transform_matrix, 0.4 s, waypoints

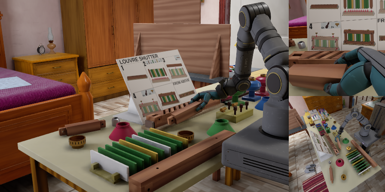R 467 -125 75, 23 73 -64, 95 -30 1, 27, tips 12 21 104, 20 60 105, 6 61 104. Base. Camera -262 1008 479, 64 -72 -25, -75 -66 -3
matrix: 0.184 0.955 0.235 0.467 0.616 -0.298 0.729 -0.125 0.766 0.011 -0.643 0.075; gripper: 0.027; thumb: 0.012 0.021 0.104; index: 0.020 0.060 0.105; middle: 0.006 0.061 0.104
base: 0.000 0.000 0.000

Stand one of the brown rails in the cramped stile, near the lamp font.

matrix: 0.186 0.974 0.127 0.495 0.909 -0.220 0.354 -0.221 0.373 0.050 -0.927 0.162; gripper: 0.012; thumb: 0.014 0.038 0.100; index: 0.019 0.051 0.103; middle: 0.005 0.053 0.103
